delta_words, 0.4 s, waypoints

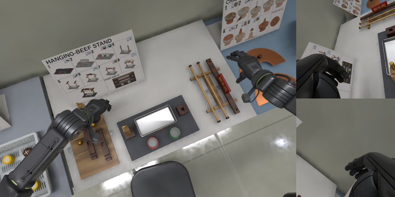R 316 674 316, -12 94 32, -31 -34 89, 81, tips 9 -12 102, 18 86 105, 3 84 105, -10 84 102, -23 83 89. L -171 749 155, -3 100 -6, -50 -7 -86, 46, tips 6 -11 103, 17 -69 105, 3 -69 105, -10 -69 102, -23 -70 92. Base. Camera 1047, 0 96 28, 100 0 0

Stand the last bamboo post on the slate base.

R right 0 close 1t500500501m500500500r500500500l500500500 L left 66 down 4 away 32 tipaway 2 ccw 28 close 1t500500500i500500500m500500500r500500500l500500500 B500500500
